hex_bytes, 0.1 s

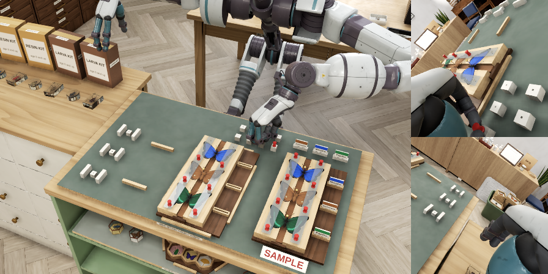R -329 755 1366, 0 100 0, -38 0 -93, 119, tips 21 -14 152, 30 130 154, 6 130 155. L 187 956 1026, 2 98 -19, 84 8 54, 0, tips 24 -44 133, 27 -70 134, 9 -54 86. Base. Camera 988, 0 67 74, 100 0 0

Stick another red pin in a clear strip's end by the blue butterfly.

8008008008008008000008008008008008008008008008007FA7E37947F78027E7FF38008008008008008008008037F1800800800
